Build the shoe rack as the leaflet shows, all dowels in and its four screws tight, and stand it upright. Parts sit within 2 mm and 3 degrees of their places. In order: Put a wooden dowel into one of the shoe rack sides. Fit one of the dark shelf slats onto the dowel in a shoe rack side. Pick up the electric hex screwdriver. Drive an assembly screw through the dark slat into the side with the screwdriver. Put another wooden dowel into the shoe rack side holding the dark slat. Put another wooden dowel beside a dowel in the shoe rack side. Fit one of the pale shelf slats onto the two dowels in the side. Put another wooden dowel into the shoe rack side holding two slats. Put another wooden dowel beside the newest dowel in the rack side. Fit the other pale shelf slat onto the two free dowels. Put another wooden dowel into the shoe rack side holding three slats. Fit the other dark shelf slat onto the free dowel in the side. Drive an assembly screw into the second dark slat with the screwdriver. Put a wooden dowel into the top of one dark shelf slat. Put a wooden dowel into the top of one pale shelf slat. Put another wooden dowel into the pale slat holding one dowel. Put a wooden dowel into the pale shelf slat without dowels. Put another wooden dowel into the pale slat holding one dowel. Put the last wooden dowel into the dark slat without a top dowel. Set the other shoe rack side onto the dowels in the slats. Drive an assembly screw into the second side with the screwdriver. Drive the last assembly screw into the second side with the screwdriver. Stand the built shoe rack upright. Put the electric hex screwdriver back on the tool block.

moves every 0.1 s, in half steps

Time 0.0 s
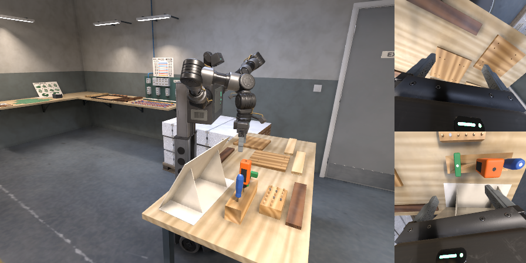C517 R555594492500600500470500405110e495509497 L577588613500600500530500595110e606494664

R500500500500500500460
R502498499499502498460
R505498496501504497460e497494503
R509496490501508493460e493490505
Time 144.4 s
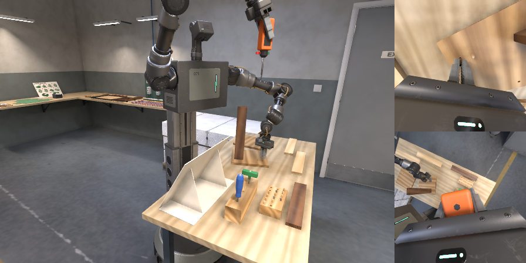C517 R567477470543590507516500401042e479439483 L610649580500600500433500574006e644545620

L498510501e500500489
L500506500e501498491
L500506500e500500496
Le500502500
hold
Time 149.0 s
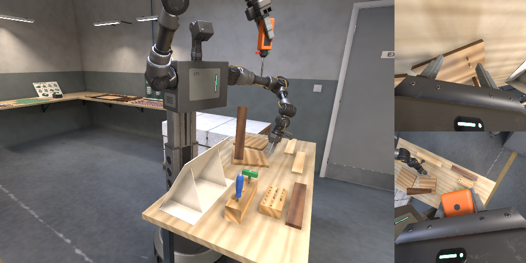C517 R567477470543590507516500401042e479439483 L620640584470595494436475427078e642535636

L513498499509448511500
L515496500507448512500
L519496499507450512500
L521494498509450511500
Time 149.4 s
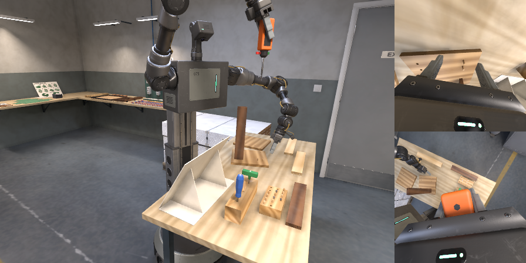C517 R567477470543590507516500401042e479439483 L624639584465593487472477407078e641534639

L523494497509450511500
L524492496507448512500
L531490496507448512500
L534488495507448512500
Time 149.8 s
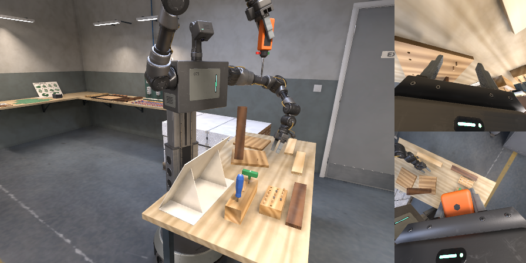C517 R567477470543590507516500401042e479439483 L630637583463591480509482402078e641534642

L541486494507448512500
L545484493505448513500
L551482492505450513500
L556480490505450513500e501488502
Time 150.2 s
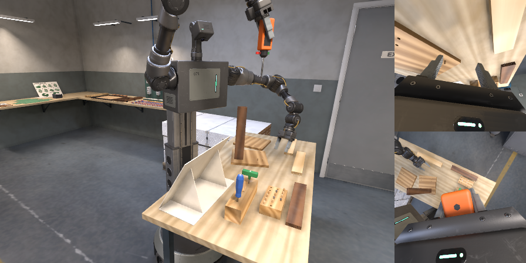C517 R567477470543590507516500401042e479439483 L639634582464589470544488411078e640533644

L562476488503450514500
L568472487503450514500
L573470487501450513500
L576468486500452511500
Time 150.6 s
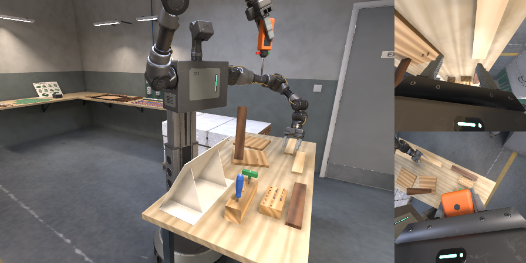C517 R567477470543590507516500401042e479439483 L653629579468586460573495432078e640531644

L571472488500460511500
L564474487499468509500
L547480489499476507500
L536484492499482503500
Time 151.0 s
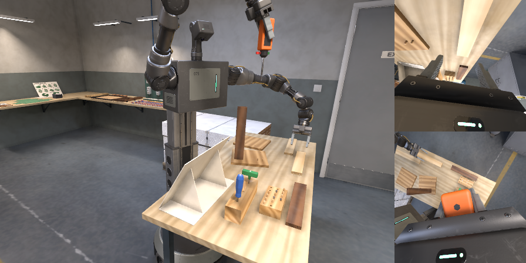C517 R567477470543590507516500401042e479439483 L665624576472584453586500449078e641531642

L523490497499488503500
L514492498
hold
hold
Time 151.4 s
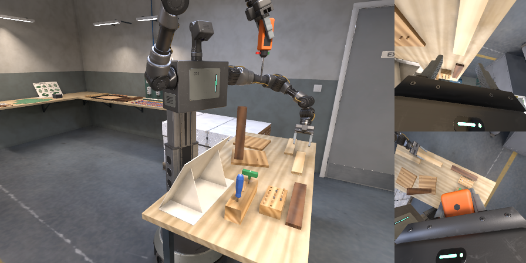C517 R567477470543590507516500401042e479439483 L668623576473584452588500452078e641531642

hold
L500508500500498500500
L501518502
L501534502
L501550502
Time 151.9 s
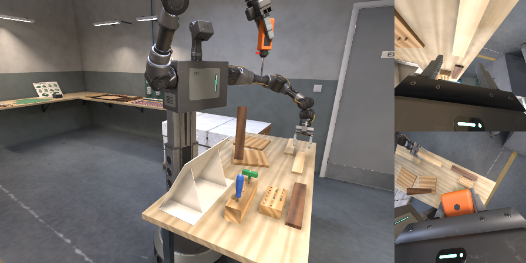C517 R567477470543590507516500401042e479439483 L668626576474584452588500453078e641532641

L501568502
L502576504
L502578504499500498500
L502574504
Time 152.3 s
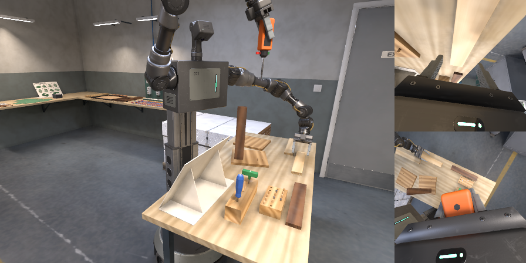C517 R567477470543590507516500401042e479439483 L668639576473583452588501453078e641541635

L501566502
L500558500
L500544500
L500530500502498499500
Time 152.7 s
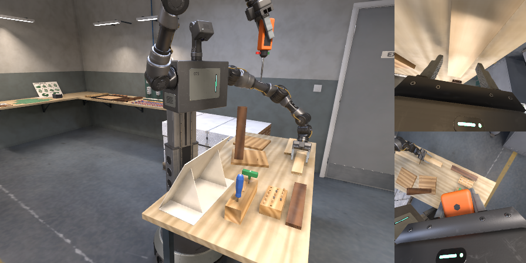C517 R567477470543590507516500401042e479439483 L668653577474583451588500453078e640550628

L500518500
L500512500
L501506502
hold
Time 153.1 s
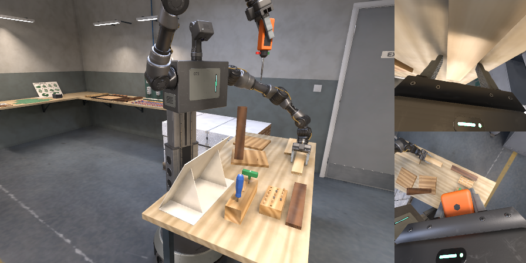C517 R567477470543590507516500401042e479439483 L669656577474584452588500453078e640552627

hold
L499498498499500498460
L498498501499500498460
L498500501500500500460
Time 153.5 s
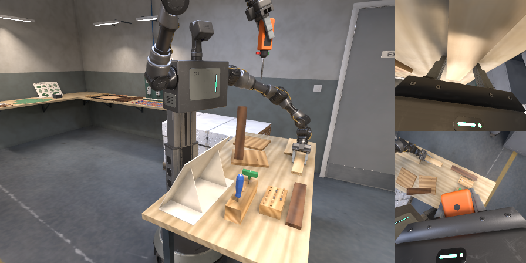C517 R567477470543590507516500401042e479439483 L668656577475584452588499453060e640552627

L501500502500500500460
L500500500500500500490
L500500500500500500490
L500500500500500500490
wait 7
L502500499
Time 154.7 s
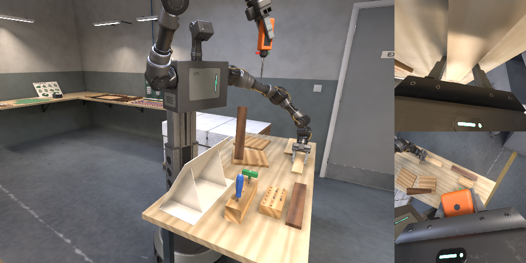C517 R567477470543590507516500401042e479439483 L668656577475584452588499453060e640552627

hold
hold
hold
L500492500
L498480501
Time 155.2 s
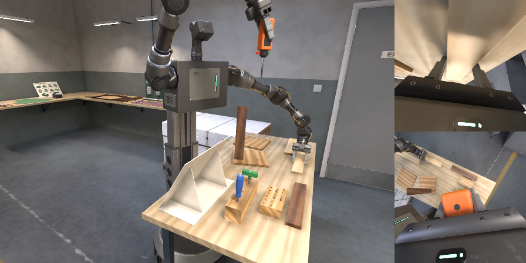C517 R567477470543590507516500401042e479439483 L669655577475584452588499453060e640552627

L500462500
L498446501
L498432501e509446533
L498428501
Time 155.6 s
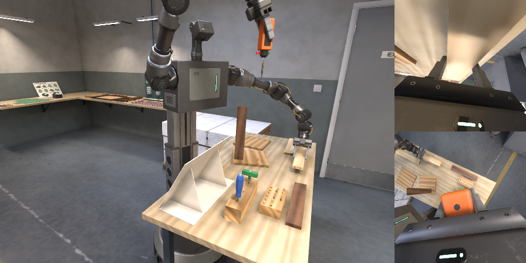C517 R567477470543590507516500401042e479439483 L669644577475584452588499453060e641544633

L500432500
L500444500
L500460500
L498472501
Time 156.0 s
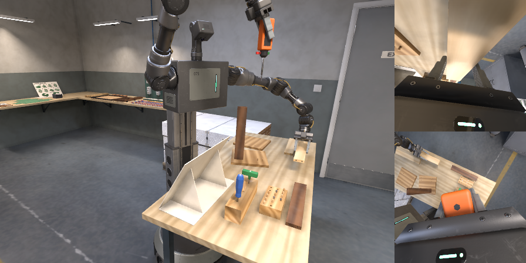C517 R567477470543590507516500401042e479439483 L669634577475584452588499453060e642537638

L498484501
hold
hold
hold
B500500501
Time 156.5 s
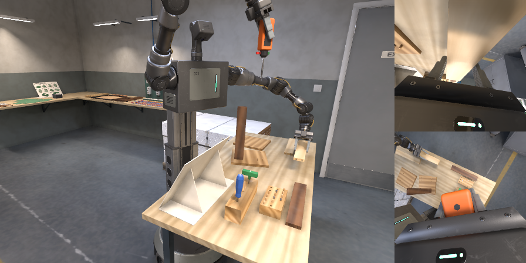C517 R567477470543590507516500401042e479439483 L669633577475584452588499453060e642536638

B500500509
B500500524
R500498504 L500498504 B500500542
B500500556
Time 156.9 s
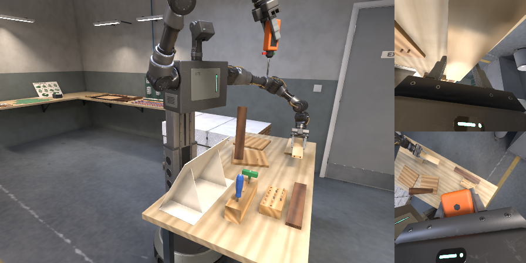C517 R576477476542590511524500403042e485439482 L668633592479584450592500461060e638536648

R504498509 L501500508 B500500564
B500500568
B500500566
R495496498 B500500560
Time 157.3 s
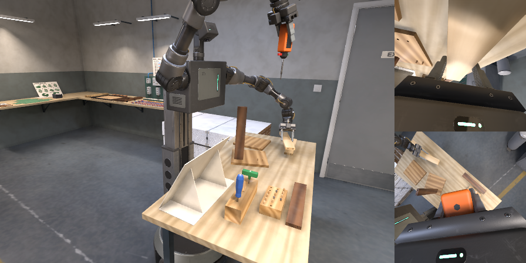C517 R594477494539590517541500409042e505439483 L664634624488584447597500478060e622536676

R494496496 B500500548
B500500534
R496498495 L498496496 B500500517
B492500508
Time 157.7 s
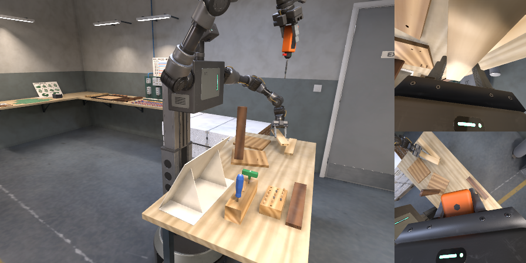C517 R603477506537590521550500414042e516439486 L659633642494584445599499488060e611536689

R495498493 L500496494 B478500510
B465500517
B461499520
R480488515 B466499519
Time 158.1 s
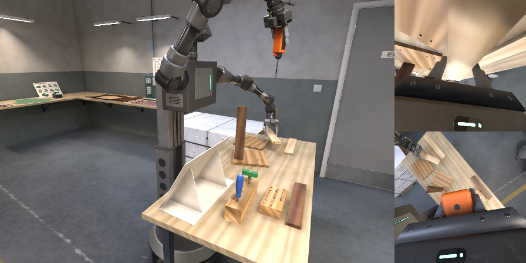C517 R594477518536590524555500416042e509439493 L643633657497584446600499493060e596536700

B480500510
hold
hold
hold
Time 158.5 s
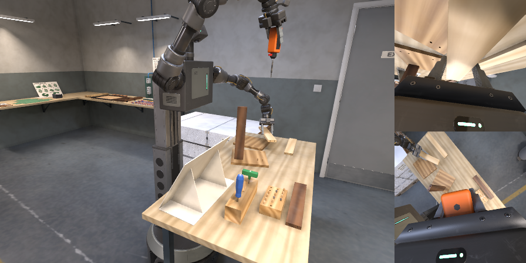C517 R593477519536590524555500417042e506439496 L641634659497584446600500494060e590536705

hold
hold
hold
hold
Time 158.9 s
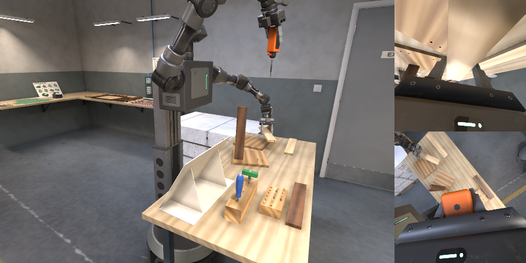C517 R591476521536590523555499417042e506439496 L639633660498584445600499494060e590536704

hold
hold
hold
L495494498499502498500
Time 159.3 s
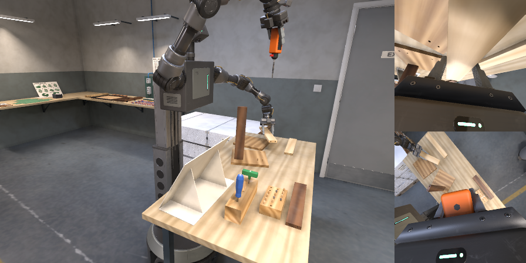C517 R593477519536590524555500417042e506439496 L641633659497584446600500494060e590536704

L493492494498504494500
L492488481498510490500
L493484468498516486500
L494478453499522481500
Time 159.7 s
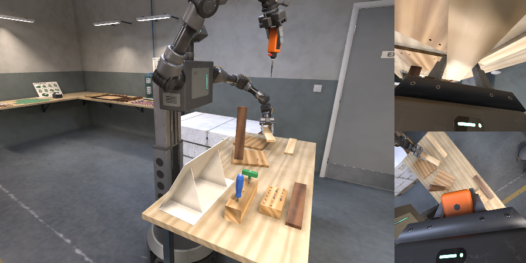C517 R592477520536590524555500417042e506439496 L639631655499583445599492486060e589535705

L490474444496528476500
L486470439495532472500
L483466438493534468500
L485464437495538467500
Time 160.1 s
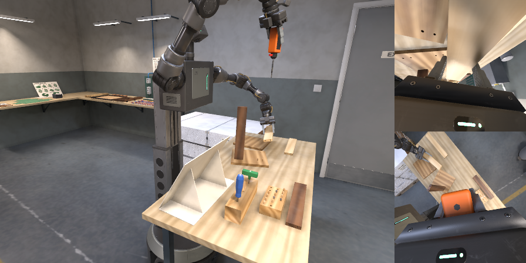C517 R592477520536590524555500417042e506439496 L637625643503581442589472465060e588533707

L484464435495540466500
L486466439495540466500
L485464441495540466500
L484464446497540467500
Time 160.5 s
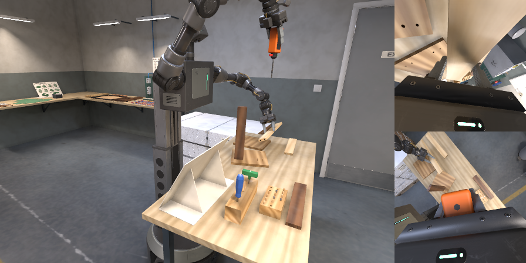C517 R592477520536590524555500417042e506439496 L634620632505579439570454446060e588531708

L483464449497540467500
L482466451495540467500
L483468453495540466500
L482470456495542466500
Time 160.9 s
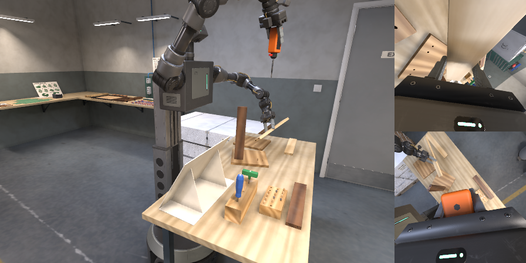C517 R592477520536590524555500417042e506439496 L630613621505576435535438430060e589530707

L483470457496542465500
L483470459495540467500
L482470462495540467500
L481472465495540466500e510494492
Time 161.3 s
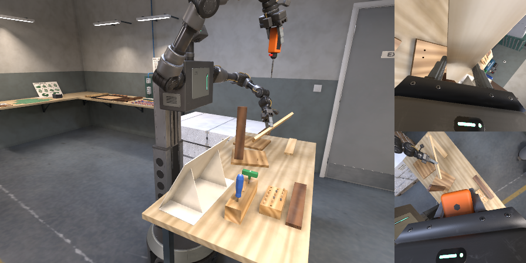C517 R592477520536590524555500417042e506439496 L627607613503573432499432427060e590530706

L481474465495540466500e510492492
L479476465495542466500
L479480470493540466500
L479482470493540466500
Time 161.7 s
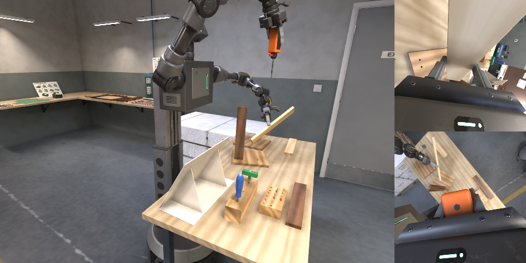C517 R592477520536590524555500417042e506439495 L623603606500570428463434435060e591529705

L479482470493540466500
L478484468493540466500
L477488470490540465500
L476490469490540465500
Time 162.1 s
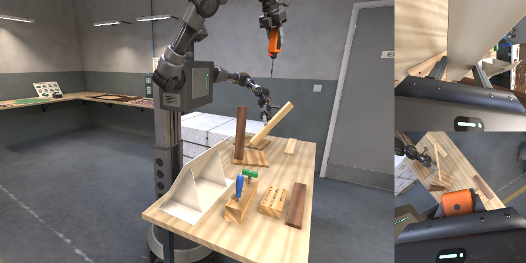C517 R592477520536590524555500417042e506439495 L620601600497567426435442451060e593530703

L475494471490538465500
L474496468488538466500
L474500468487538464500
L473504466487538464500
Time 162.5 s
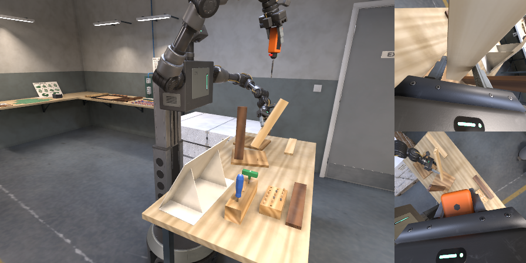C517 R592477520536590524555500417042e506439495 L614600593492562422410461479060e594532700

L473508466487538464500
L472512464487536464500
L474516463486532465500
L475518465487528469500e515514474
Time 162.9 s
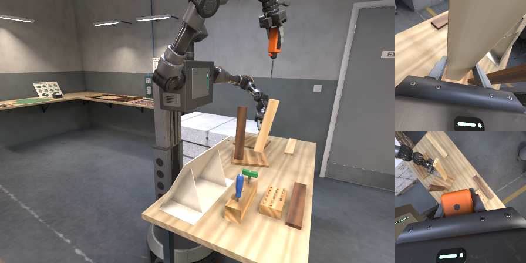C517 R592477520536590524555500417042e506439496 L609603586487557419401484504060e597535696

L477518470489524474500e514512477
L481512475492518480500
L486510482494514485500
L491506489495510489500
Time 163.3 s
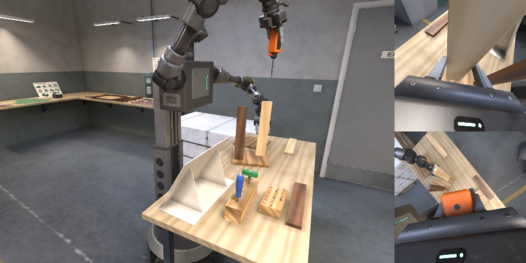C517 R592477520536590524555500417042e506439496 L606606581485555418401498517060e599538692

L495504493
L497502497498502496500
hold
hold
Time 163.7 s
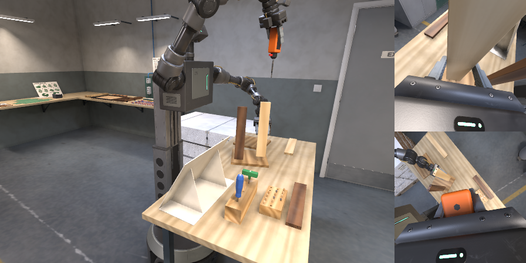C517 R592477520536590524555500417042e506439496 L605607581485555418402500519060e599539691

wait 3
L498496501
hold
hold
L498498501
hold
hold
L500504500
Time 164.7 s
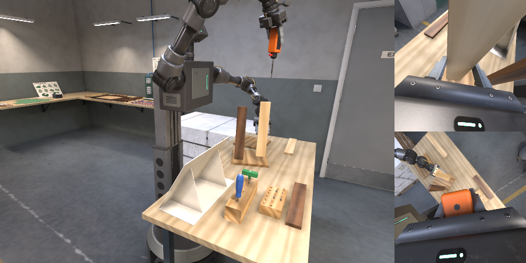C517 R592477520536590524555500417042e506439496 L605607581485555418402500518060e599539692

L501510502
L501514502499500503500
L500512500
L500514500
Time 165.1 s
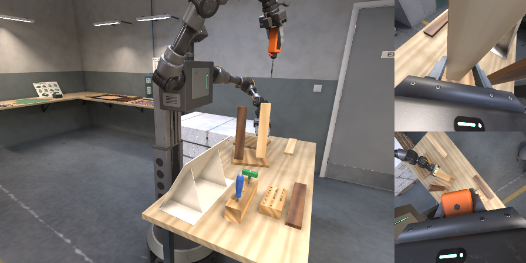C517 R592477520536590524555500417042e506439496 L606609581484555418402499518060e599540691

L498516501
L498516501
L498510501
L498508501
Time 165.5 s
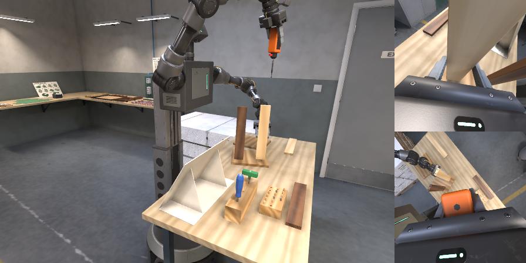C517 R592477520536590524555500417042e506439496 L606612581484554418402499519060e599541690

L498510501
hold
hold
L500514500
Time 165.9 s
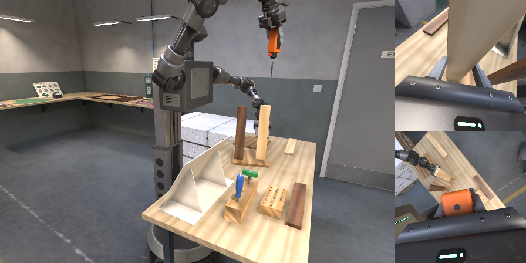C517 R592477520536590524555500417042e506439496 L606612581484554417402500519060e599542690

L498520501
L498522501
L498524501
L498528501
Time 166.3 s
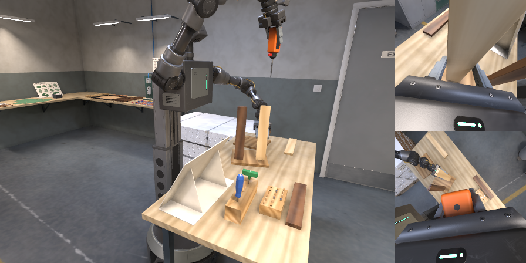C517 R591477520536590524555500417042e506439496 L605613581484553417402500519060e599542690

L499532503
hold
hold
hold
L499522503
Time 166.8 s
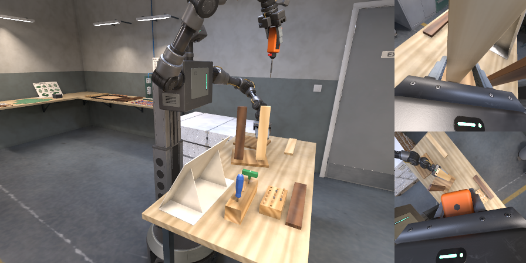C517 R591477520536590524555500417042e506439496 L606613581484552416402500519060e599543690

L499516503
L499512503
L499510503
L499506503
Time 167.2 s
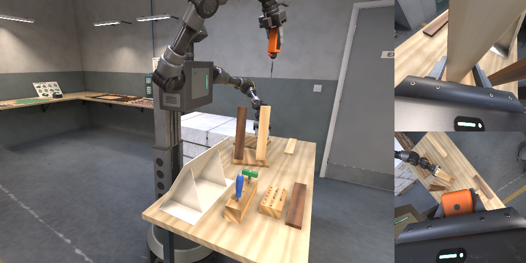C517 R592477520536590524555500417042e506440496 L606613581484552416402500519060e599543690

L499502503506500500518
hold
L498502501506500500500
hold
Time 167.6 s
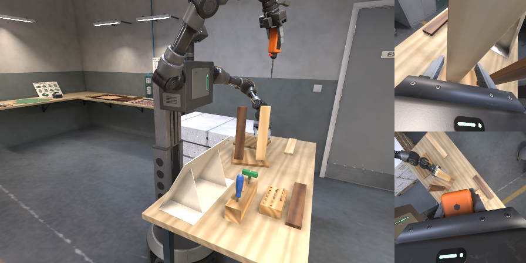C517 R592477520536590524555500417042e506439496 L605614581484553417402500519073e599543690

L499498503
L501496508
L502490516
L506478530
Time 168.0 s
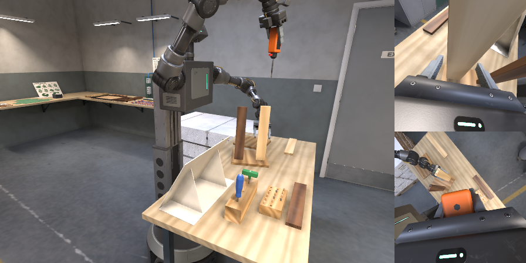C517 R592477520536590524555500417042e506439496 L606613582484555418402499519078e599541691

L507466545500500500460
L507448549504504498460
L503430544507510495460
L499404529513520488460
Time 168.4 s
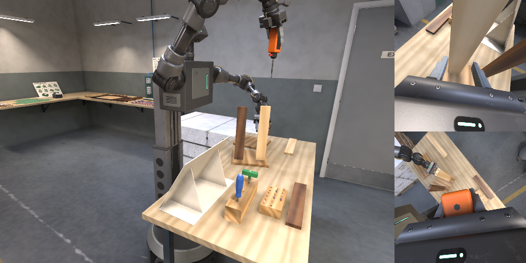C517 R592477520536590524555500417042e506439496 L607605590483556419402500520056e595534699

L497390514519528483460
L499384503525534481462e524430479
L503390501528536480500e538426461
L508400499532538478500e547424442
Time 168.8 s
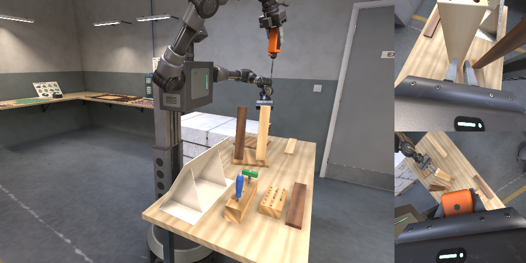C517 R592477520536590524555500417042e506440496 L607581593476570433409508541009e599521697

L513412499532538478500e547422429
L514422497534538477500
L515432494535538479500
L513442488536538477500e533400396
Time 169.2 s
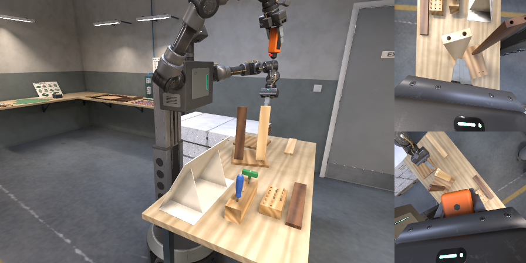C517 R592477520536590524555500417042e506440496 L610567593474585454422509562000e607505681

L511452485536536477500e521390392
L504460479535534475500e507386391
L498468475532532474500e494392390
L490478470528528473500e485404396
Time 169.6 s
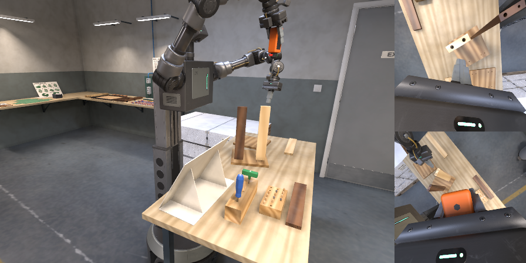C517 R592477520536590524555500417042e506439496 L611557589482597484443503582000e609484661

L483484468524522475500e480420404
L474490469517514478500e479436422
L474494474512510482500e477448438
L479496480508506488500e482464456
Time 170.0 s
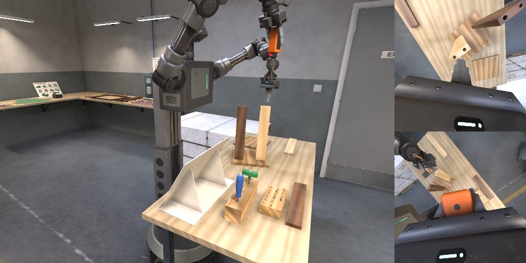C517 R592477520536590524555500417042e506439496 L607555583496600498453500588000e605470645

L484498487505502491500
L491498493
hold
L500500500
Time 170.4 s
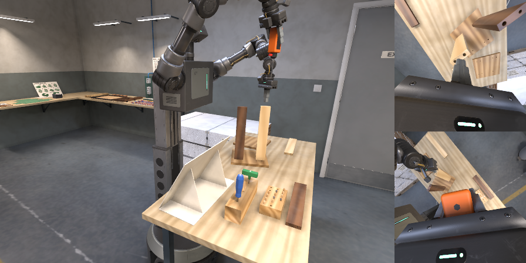C517 R592477520536590524555500417042e506439496 L605555581500600500454500589000e603468640

hold
hold
L497506499
L499516498
